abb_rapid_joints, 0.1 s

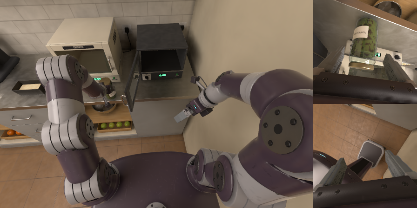R joints 16 -17 15 134 31 54 112, 283 -154 292, 9 41 -91, 56 -78 -29, 94. L joints 9 38 13 106 1 -22 0, 589 277 140, 69 12 -71, -17 99 0, 94. Torso joints 815. Camera 13 -6 780, 56 -5 -82, -8 -100 0
T_ROB_R: MoveAbsJ [15.7,-16.8,15.2,133.6,31.2,53.5,111.5], vmax, fine, tool0;
T_ROB_R: g_MoveTo 94.0;
T_ROB_L: MoveAbsJ [9.3,38.2,12.7,106.5,0.8,-21.8,-0.5], vmax, fine, tool0;
T_ROB_L: g_MoveTo 94.0;
Set_torso [815.3];

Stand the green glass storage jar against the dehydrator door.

T_ROB_L: MoveAbsJ [9.2,42.2,11.7,101.6,1.5,-20.1,-1.1], vmax, fine, tool0;
